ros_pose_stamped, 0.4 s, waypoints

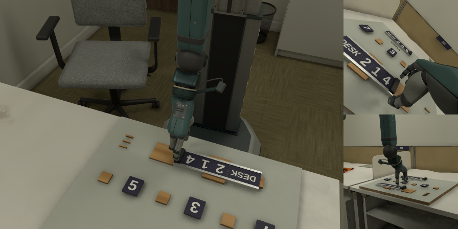R 565 2 61, 0 1 -100, 100 -5 0, 38, tips 15 10 124, 15 83 125, 7 44 73. Camera 1059 136 689, -68 -22 -70, -31 95 0
pose: {position: {x: 0.5650, y: 0.0019, z: 0.0607}, orientation: {x: -0.723, y: -0.690, z: -0.006, w: 0.004}}
gripper: {position: 0.0385}
thumb: {thumb_x: 0.0152, thumb_y: 0.0099, thumb_z: 0.1242}
index: {index_x: 0.0150, index_y: 0.0833, index_z: 0.1252}
middle: {middle_x: 0.0067, middle_y: 0.0435, middle_z: 0.0734}

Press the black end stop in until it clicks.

pose: {position: {x: 0.5381, y: 0.0015, z: 0.0606}, orientation: {x: -0.719, y: -0.695, z: 0.001, w: 0.001}}
gripper: {position: 0.0380}
thumb: {thumb_x: 0.0149, thumb_y: 0.0103, thumb_z: 0.1242}
index: {index_x: 0.0146, index_y: 0.0836, index_z: 0.1253}
middle: {middle_x: 0.0067, middle_y: 0.0435, middle_z: 0.0731}
